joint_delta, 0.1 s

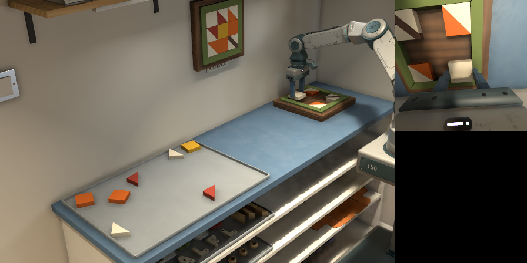R joints -46 -65 -125 68 -51 72 9, -138 -614 64, 0 0 -100, 100 1 0, 55. Torso joints 443. Base. Camera 1578 630 918, -60 -67 -44, -73 68 -5

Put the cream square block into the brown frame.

R500500500499500501499496 B500500500
